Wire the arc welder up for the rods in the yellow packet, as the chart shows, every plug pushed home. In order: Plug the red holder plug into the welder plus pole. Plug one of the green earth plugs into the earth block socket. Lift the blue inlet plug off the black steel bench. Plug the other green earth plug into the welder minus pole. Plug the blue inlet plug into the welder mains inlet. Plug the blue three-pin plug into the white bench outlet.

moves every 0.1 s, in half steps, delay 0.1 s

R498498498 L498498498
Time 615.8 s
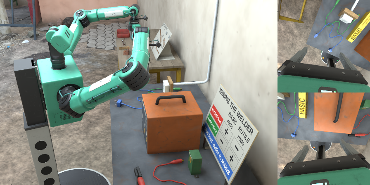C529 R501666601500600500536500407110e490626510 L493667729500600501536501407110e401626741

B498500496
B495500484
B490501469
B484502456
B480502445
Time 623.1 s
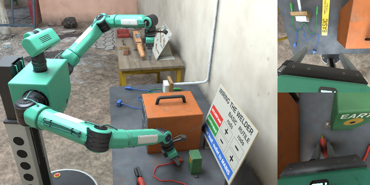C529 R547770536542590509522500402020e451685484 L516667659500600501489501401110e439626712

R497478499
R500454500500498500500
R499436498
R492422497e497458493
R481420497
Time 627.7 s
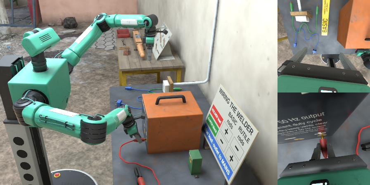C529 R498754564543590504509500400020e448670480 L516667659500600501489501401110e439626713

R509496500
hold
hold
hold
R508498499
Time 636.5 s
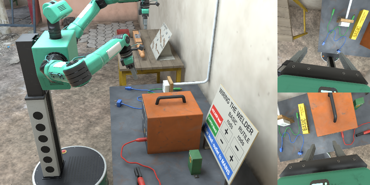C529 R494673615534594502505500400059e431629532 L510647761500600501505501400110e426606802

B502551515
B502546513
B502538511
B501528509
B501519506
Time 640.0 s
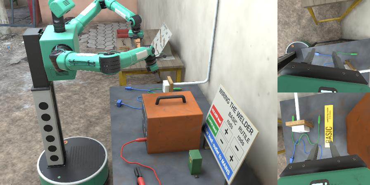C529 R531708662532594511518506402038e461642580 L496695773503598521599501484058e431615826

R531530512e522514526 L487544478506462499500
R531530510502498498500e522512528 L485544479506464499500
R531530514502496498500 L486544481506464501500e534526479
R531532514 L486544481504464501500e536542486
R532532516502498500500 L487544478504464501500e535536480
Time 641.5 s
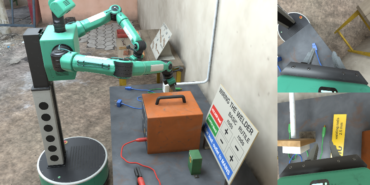C529 R560738674531593518525511404038e475660603 L486734753470593522560500580058e454637809

R531532514502498498500 L487544476503464504500
R530530514502498498500 L486544474503464504500
R531530512502498500500 L486544474503466504500
R529528512502498500500 L487542476501468506500
R523522512 L490532482501472504500
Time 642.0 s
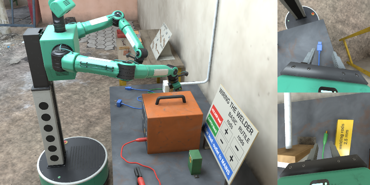C529 R568746677531593521527512404038e478669613 L483746747461591514533500594058e458646805

R514514507 L491522488500480502500
R505504503 L495508495
L496502499500498500500
L498498498
hold
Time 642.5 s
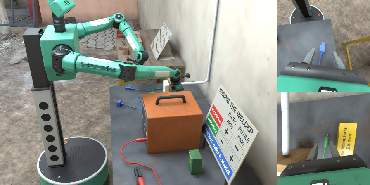C529 R570748678531593521527512404038e479671616 L482749745459590510524500597058e459649804

R496498501500498500500
hold
R498498498
L496496501
hold
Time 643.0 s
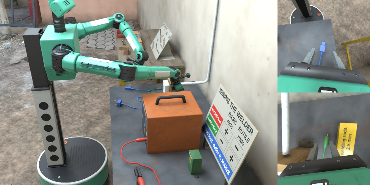C529 R570748678531593521528512405038e479671616 L482749745459590510524500597058e459648804

hold
hold
R482486492498504498521
R463474481496508499500
R444456467494510499500 L496498501
R426444460492512500500
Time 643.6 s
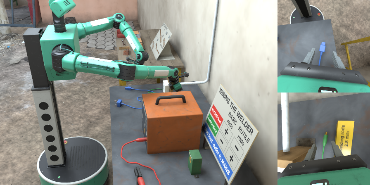C529 R565745675532593518524510403059e477664607 L482749745459590510524500597058e459648805

R416438460492510500500e474436434
R413436465494506501500
R412434471496506501500
R411434474
R411434474498502502500
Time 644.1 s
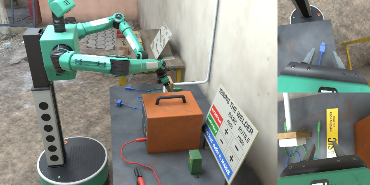C529 R540726664535593510516504401059e467649588 L482749745459590510524500597058e459648805

R413434475496504503500
R411432476
R411434476496502501500e456464456
R411434476496504501500
R411434476496504503500
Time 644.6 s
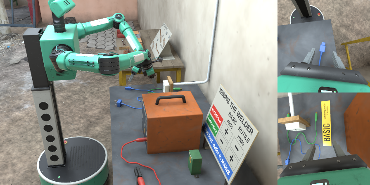C529 R517708657535593506513502401059e454639573 L482749745459590510524500597058e459649805

R413434475
R417438476498502502500
R435450483498504500500
R455464489e480486490
R477482497e491488498
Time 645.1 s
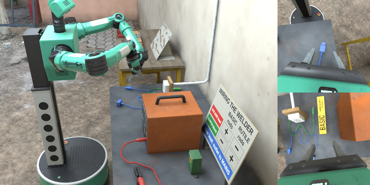C529 R498694651535593504511501401059e442635564 L482749745459590510524500597058e459649805

R492494500498500502500
hold
hold
hold
hold
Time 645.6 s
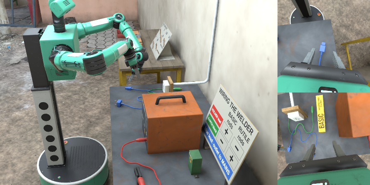C529 R497693651534594504510500401059e442634564 L482749745459590510524500597058e459649805

hold
R499496504
hold
hold
hold
Le500512502
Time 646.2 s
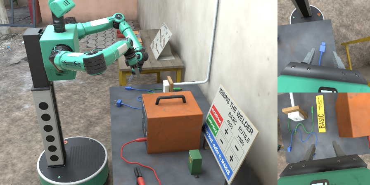C529 R497693651534594504510500401059e442634564 L482749745459590510524500597058e459649805

Le495536517
Le493560526
L496500501e491564526
Re505502503 Le490564522
L498500500500502500500e489568517
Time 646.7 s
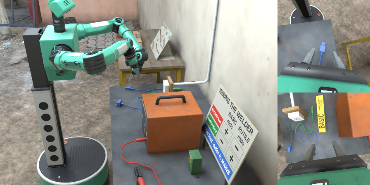C529 R497693651534594504511500401059e442634564 L482749745459591510524500597058e456662811

L498498500e492550510
hold
hold
hold
hold
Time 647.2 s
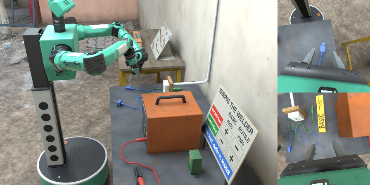C529 R497693651534594504511500401059e442634564 L482749745459590510525500597058e455668813

R512510508500500498479
R531524514500498498500
R553538520502496500500 L498500500
R570550524502496498500 L498500498
R581558528501496496500e552520544 L496500499
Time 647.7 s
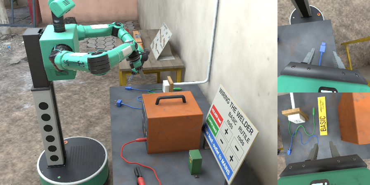C529 R508701655535594505513501401038e450637569 L482749745459591510525500597058e455668813

R582558530503496495500e551520547 L496500499500502500500
R582558530504494497500 L496500499
R579558528504494497500 L496500499
R581558528503496495500 L496500499
R582556530501496496500 L496500499500502498500
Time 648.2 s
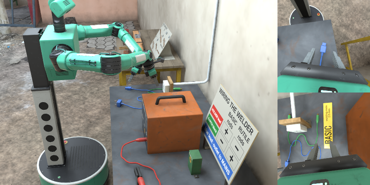C529 R532718663537593509517503401038e463645582 L481749744459590511526500597058e455668812

R582556530501496496500 L496500499
R582556530503496495500e542538563 L496500499
R581556528503496495500
R581556528503494495500 L498498498500502500500
R579556528503494495500 L495498497
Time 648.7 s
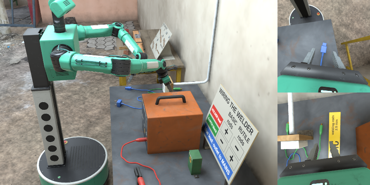C529 R555735671538592512521504402038e473656599 L481750744460591511527500596058e455668812

R577554527503496495500 L495500497
R560540524501498496500
R540526516501498496500
R518510507 L496498499
hold
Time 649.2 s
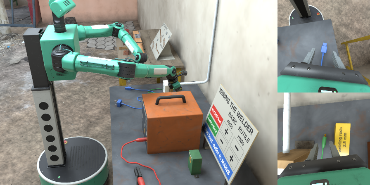C529 R569745676540591515524505403038e478666612 L481750743460591511527500596058e456669812

R498496500
hold
R498498500500500500496
R500496500502504500500 L500498502500502500500
R500494498504510499500 L504498501
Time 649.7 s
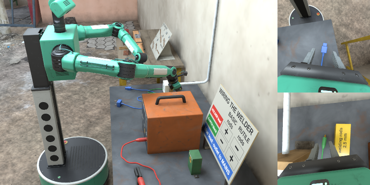C529 R570745676540590515523506403034e478666613 L481750743460591512528500596058e456669812

R501494496506516501500 L506496501
R501494494507520503500 L508496500
R501496496506518501500 L508496500500502500500
R500496498504512501500 L504496499
hold
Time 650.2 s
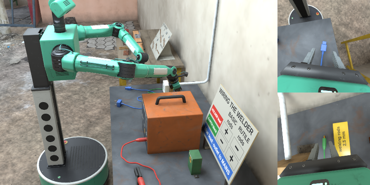C529 R571744675541590514508511401034e478666612 L483749743460591512529500596058e456668811

L500498500
R498498498
hold
hold
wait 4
R499514506 L493512504
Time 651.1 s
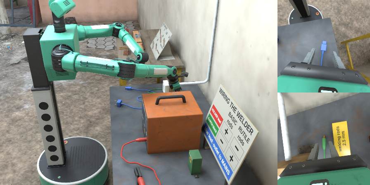C529 R571744675541590514508512401034e478666612 L483749743460591512529500596058e456668810

R501532514502500498500 L487530507
R502552518 L485548507
R502566518 L485558507500498500500
R500566510 L489558504
R499560504 L495552503
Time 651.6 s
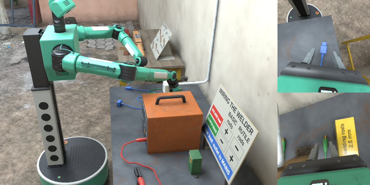C529 R572758679542590514508512401034e479675619 L480761745459591512528500596058e455675811

R498548500 L498538500
R496536499 L498528498
R496522499 L498518500
R496514501 L498512500
R498504500 L498504500
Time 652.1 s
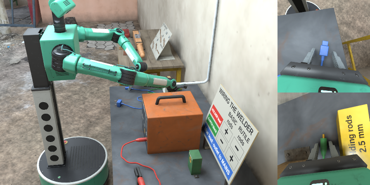C529 R572769679542590514508512401034e478681622 L480770745459591512528500596058e455680809

hold
hold
R498502500502500500466 L500498500500500500460
L500498500500500500460
L498498500500500500460
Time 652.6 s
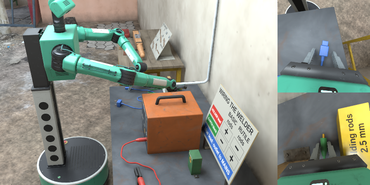C529 R572769679542590515507513401021e478682622 L480770745459591512528500596035e455680809

L498498500500500500465
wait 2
R498498498
R498490498 L498492500
R495478497 L498484500
R494454493 L496476499
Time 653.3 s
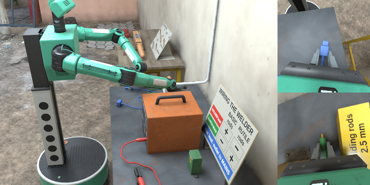C529 R572768679542590515508513401021e478681621 L480769745459591512528500596027e455679809

R494432489e505456483 L494468499e504480501
R493414487e503446477 L496458499
R489404488498502500500e501448473 L498448500
R469412490498504500500e497448466 L496444501
R448424495498506500500 L498440500
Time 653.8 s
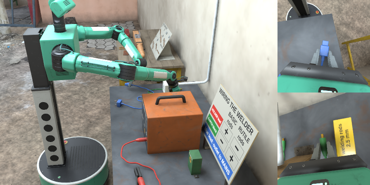C529 R570748676543589514506512401021e478665611 L480759745460591512528500596027e455672812

R424436499498510500500 L500444498500504500500
R409448505496512501500 L500454500500510500500
R403452506496512501500 L502466502500516500500
R403452506498512502500 L507472503500520500500
R403454506496514503500 L508478500500520500500
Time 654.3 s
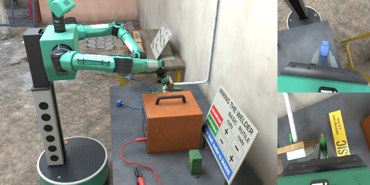C529 R548732676544589507497510401021e473651598 L481747745461591515537500593027e456666812

R403454506496514503500 L508478500500520500500
R404452508496512503500e487460486 L506478501500522500500
R401452506496512501500 L506476501500522500500
R403452506496514501500 L506476501500520500500
R404452508496514503500 L509478502500520500500
